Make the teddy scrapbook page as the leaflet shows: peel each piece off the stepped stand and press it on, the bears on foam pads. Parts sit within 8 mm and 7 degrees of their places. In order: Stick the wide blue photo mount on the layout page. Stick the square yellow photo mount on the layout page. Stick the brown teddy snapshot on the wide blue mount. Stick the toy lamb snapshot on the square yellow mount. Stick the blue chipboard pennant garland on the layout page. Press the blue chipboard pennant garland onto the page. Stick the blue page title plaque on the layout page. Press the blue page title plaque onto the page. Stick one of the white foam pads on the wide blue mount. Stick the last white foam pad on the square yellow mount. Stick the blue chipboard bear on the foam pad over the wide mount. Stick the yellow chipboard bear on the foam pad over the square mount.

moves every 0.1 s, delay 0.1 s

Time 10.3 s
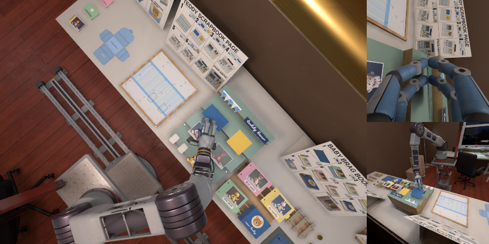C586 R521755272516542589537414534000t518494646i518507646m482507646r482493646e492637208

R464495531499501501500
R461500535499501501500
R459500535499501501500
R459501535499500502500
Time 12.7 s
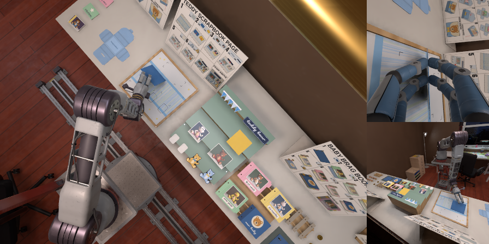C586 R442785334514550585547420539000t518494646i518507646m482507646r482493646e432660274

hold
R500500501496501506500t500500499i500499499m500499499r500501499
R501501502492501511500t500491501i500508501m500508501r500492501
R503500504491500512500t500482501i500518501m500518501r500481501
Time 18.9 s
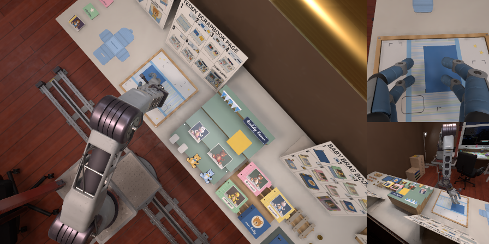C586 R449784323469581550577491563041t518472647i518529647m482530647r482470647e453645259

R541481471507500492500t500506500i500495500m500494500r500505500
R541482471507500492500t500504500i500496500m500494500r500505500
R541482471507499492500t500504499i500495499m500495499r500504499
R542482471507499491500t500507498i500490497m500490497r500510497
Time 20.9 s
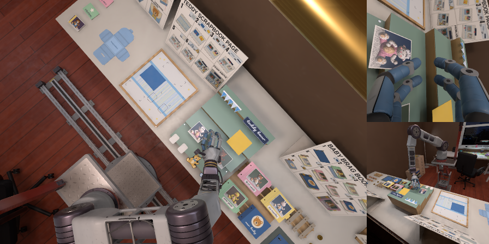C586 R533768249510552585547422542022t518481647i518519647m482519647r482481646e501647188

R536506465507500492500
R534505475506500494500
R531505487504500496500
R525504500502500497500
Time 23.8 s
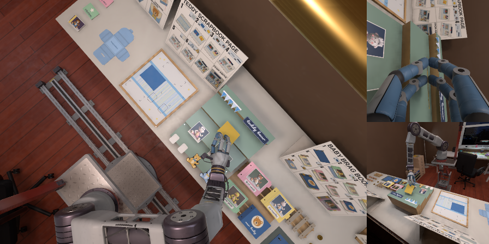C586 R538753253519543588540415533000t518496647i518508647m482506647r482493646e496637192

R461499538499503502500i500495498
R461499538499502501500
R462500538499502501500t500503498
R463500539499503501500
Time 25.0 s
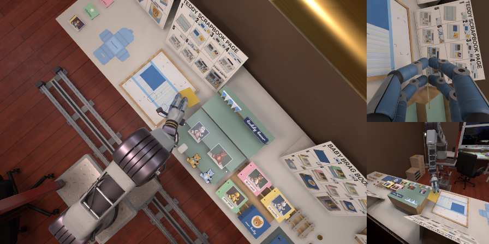C586 R487761301526548583550419531000t518495646i518508647m482506647r482493646e466638246

R465534518500503501500
R467535516500503502500
R474534512
R483531508
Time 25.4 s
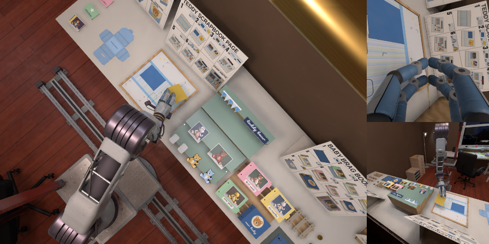C586 R472775308528549582553421529000t518495646i518508646m482506647r482493646e456652261

R491527503499501500500
R496520501
R499512500500500500500
Rt500502498
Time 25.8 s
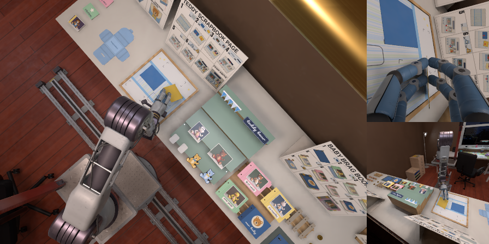C586 R469785310529550582554421529000t518495646i518508646m482506647r482493646e455660264

R500501500
hold
Rt500503499i500497498
hold
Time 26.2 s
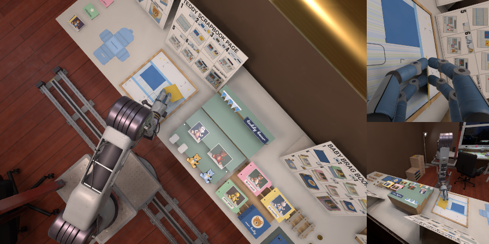C586 R469786310529550582553421529000t518494645i518507646m482506647r482493646e455661265

R501499501498500503500t500500499i500500499m500497498r500502499
R502498502495500508500t500489501i500510501m500507500r500493501
R504497503493501512500t500478501i500520501m500519500r500482501
R507497503492501513500t500476501i500522501m500522500r500479500
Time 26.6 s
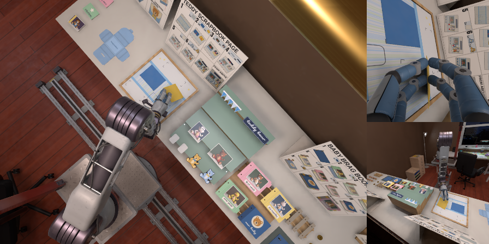C586 R470786310525555579559426533007t518489646i518512646m482509646r482490646e456656262

R507498503492500513500t500484500r500481499
R506501503493500513500t500494500r500488499
R504504502493500513500i500502500r500496500
R503505502493500513500t500501500r500501501
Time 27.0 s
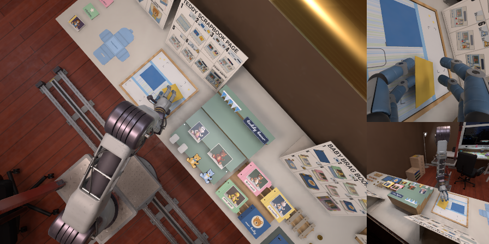C586 R472786311516566574571440538045t518469647i518530647m482528646r482470646e458651259

R502507501493499512500
R501508500493499512500i500499500
R500508500493500512500
R500508499494500511500t500501500i500499500r500501500
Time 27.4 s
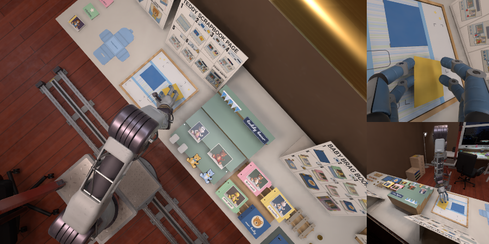C586 R472789311501575566581460544044t518470647i518530647m482529646r482471647e462650256

R500508499494500510500
R500507499494500510500
R499505500495500509500
R500503500496500508500
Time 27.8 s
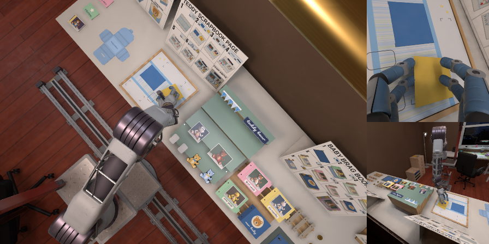C586 R472792311490580560585476546043t518471647i518529647m482529646r482471647e465652255

R500502500495500509500
R501503501494500511500r500500499
R502503501495500509500
R501502500497500505500
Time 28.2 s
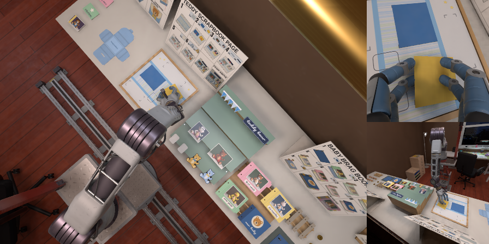C586 R472793311479581554588491547043t518471647i518529647m482528646r482470647e467653254

Rm500501501
hold
Rr500502500
R499503499498500503500t500496500i500504500m500506502r500498500
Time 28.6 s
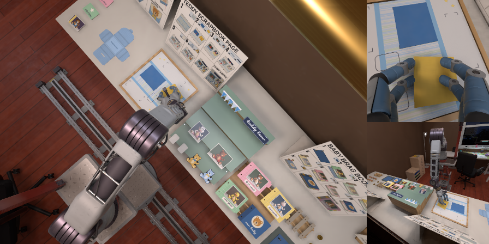C586 R472793311478582553588493548043t518471647i518529647m482528646r482470647e467653254

R499503499497500505500t500493500i500507500m500511502r500494500
R497504498495500508500t500491500i500509500m500514502r500491499
R495506497495500509500t500494500m500515501r500491499
R496504498496500507500m500504499r500496500
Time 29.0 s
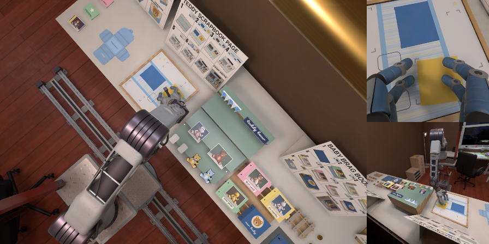C586 R472794311473582550588500548055t518465647i518535647m482537647r482465647e468655253

R498505498497501505500
R499506498m500498500r500501500
R498507498m500498501
R497503497
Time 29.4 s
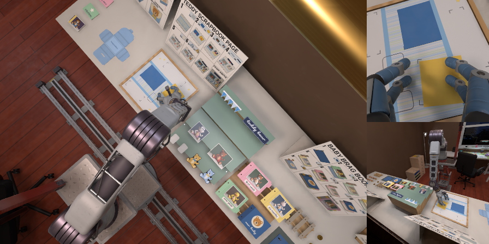C586 R471794311468582548588506548061t518462647i518538647m482541646r482461647e469656253

R496496497m500497502
R492494495499500502500
R487496493
R487502493m500499500
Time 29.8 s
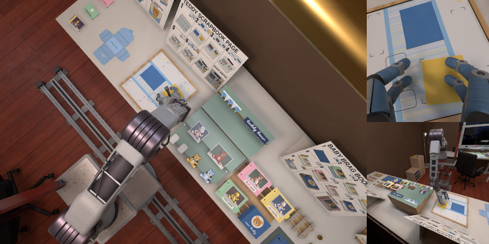C586 R470793310468582547588507547061t518462647i518539647m482539647r482461646e468654253

R492508496m500500499
R497510499
R499509499m500501500
R499509499
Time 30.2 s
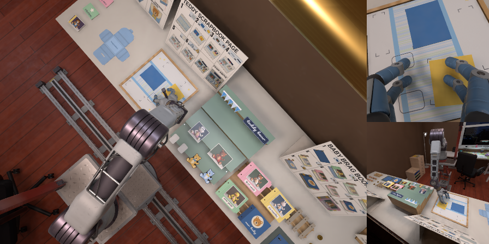C586 R466794308468582548588507548061t518462647i518539647m482537645r482461646e468654254

Rm500502502
R497500498500500500500m500503502
R496487497502500496500m500504503
R497481498503501495500m500504502
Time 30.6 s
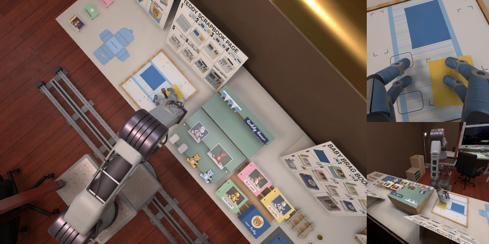C586 R466794308469582548588505548061t518462647i518539647m482537646r482461646e467654254

R499486499m500500501
Rm500499499
Rm500498499
hold
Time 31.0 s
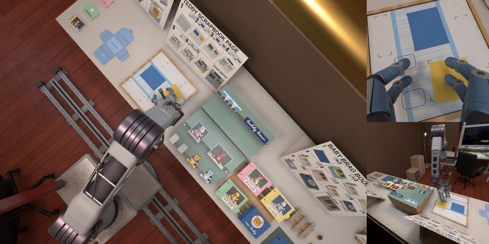C586 R466789308473582550588500547061t518462647i518539647m482539647r482461646e465648253

R501497493501499498500t500503500i500496500m500497500r500503500
R504490480503498495500t500507500i500493500m500494500r500507500
R508484466505498492500t500510500i500490500m500491500r500510500
R512481457507498489500t500511500i500489500m500489500r500512500
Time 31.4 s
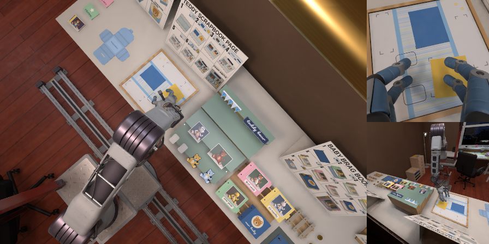C586 R467786302476582552587494549052t518466647i518534647m482535647r482465646e467643249

R514482453507497488500t500511500i500488500m500488500r500512500
R516483452507497488500t500504500i500496500m500495500r500505500
R519486452508497488500t500508498i500489497m500489497r500510497
R522489452508497488500t500501500i500498500m500499500r500501500
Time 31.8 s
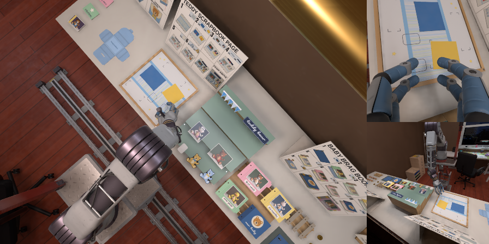C586 R472780285486580559583477550031t518477647i518524647m482524647r482476646e472636239

R526492454508496488500t500503500i500496500m500496500r500503500
R528495455508496488500t500505499i500492498m500492498r500507499
R530498456508497488500t500515495i500479492m500479492r500521493
R532501458508497488500t500500501i500501501m500500501r500500501
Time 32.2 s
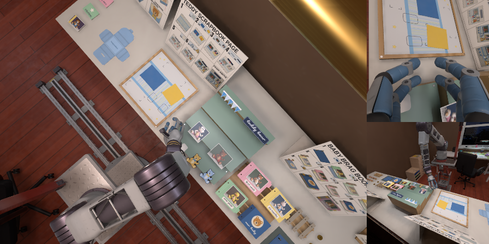C586 R484776263498573568574455550017t518483645i518516645m482517645r482483645e487636217

R534503459508497488500i500507503
R535505460508497489500t500492503
R536506460509497489500
R536506460509497489500
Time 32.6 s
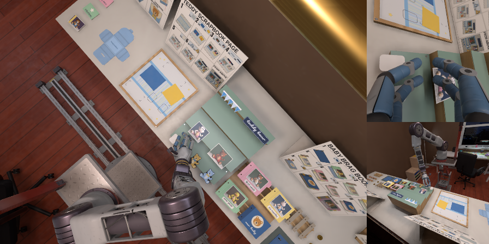C586 R497776247506566575564440548020t518482647i518517646m482518646r482482646e496641201

R536506460509498489500
R536506460508498489500
R536506461508497490500
R536506463509497490500
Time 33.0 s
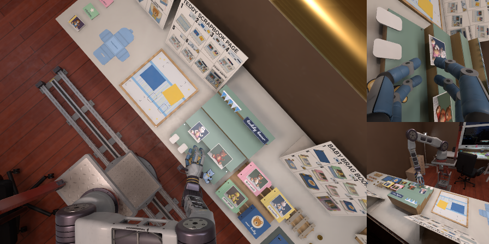C586 R512779230512554583551425542022t518481647i518519647m482519647r482481647e504651178

R535506471508498491500
R532506482506498493500
R527505495503499496500
R520504505501500498500
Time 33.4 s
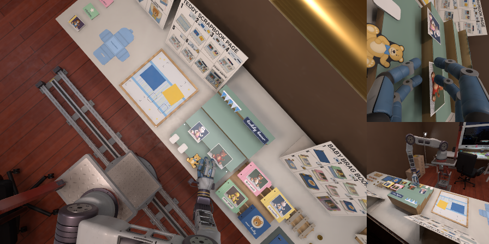C586 R528781218515542589538414534022t518481647i518519647m482519647r482481647e507662163

R512502508
R505501505
hold
hold
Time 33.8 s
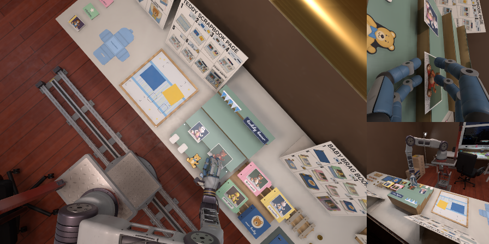C586 R532782220516542589537414534022t518481647i518519647m482519647r482481647e507663165

hold
Rt500504500i500497500m500496500r500504500
Rt500505500i500495500m500495500r500505500
Rt500505500i500495500m500495500r500505500
Rt500505500i500495500m500494500r500505500
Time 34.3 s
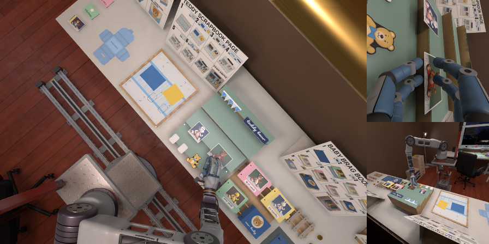C586 R532782220516542589537414534014t518485647i518515647m482515647r482485647e507663165

Rt500505500i500495500m500495500r500505500
Rt500505500i500495500m500494500r500505500
Rt500505500i500495500m500494500r500505500
Rt500505500i500495500m500494500r500505500
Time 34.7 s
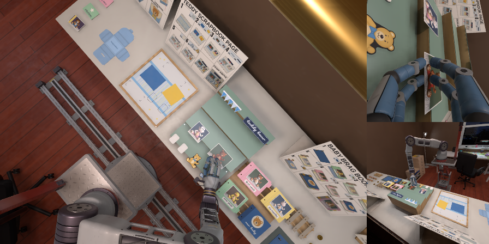C586 R532782220516542589537414534002t518491647i518510647m482509647r482490647e507663165

Rt500505500i500495500r500506500
Rt500501499i500497498m500496498r500504498
R500495500t500504497i500492496m500491495r500509495
R500487499t500502498i500496497m500494497r500505497
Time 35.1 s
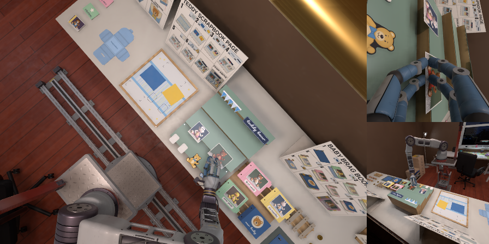C586 R532781220516542589537414534000t518494646i518507646m482507647r482492647e507662165

R498476499
R497466499
R492466505500500501500
R485475514
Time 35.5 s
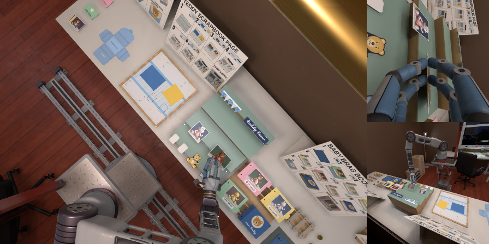C586 R531770220516542589537414534000t518494646i518507646m482506647r482493646e504654165

R476487525
R469494533500500501500
R464499538499500501500
R463500540
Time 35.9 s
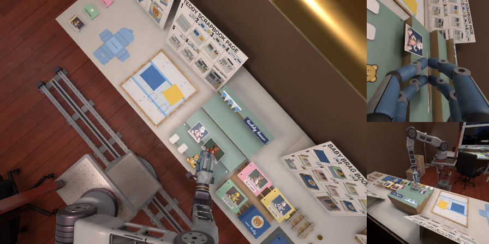C586 R518765233515543589539415535000t518494646i518507646m482506647r482493646e501645177

R464500540499500501500
R464500540
R464499539499500501500
R463500539
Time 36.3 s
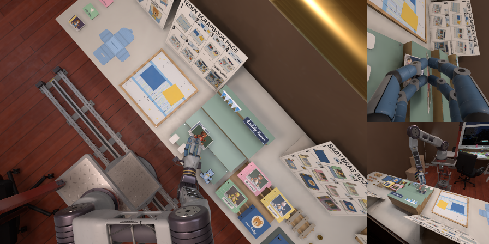C586 R503765250515545588540416536000t518494646i518507646m482506647r482493646e499644196

R463500540499500501500
R463500540
R464499540500500501500
R464500540499501501500
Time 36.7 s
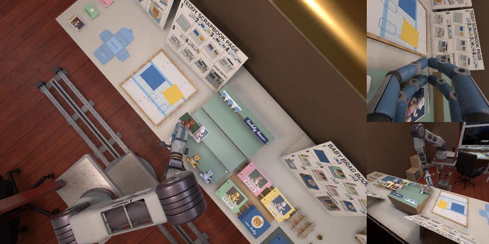C586 R490765266514546588541416537000t518494646i518507646m482506647r482493646e493643212

R464502541499501501500
R465503541499500501500
R467505542
R468507543499500501500
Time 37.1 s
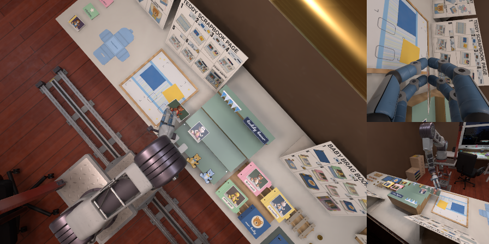C586 R474766286514547587542418538000t518494646i518507646m482506647r482493646e476644240

R469510543
R471511543499500501500
R471511544499501502500
R471511544
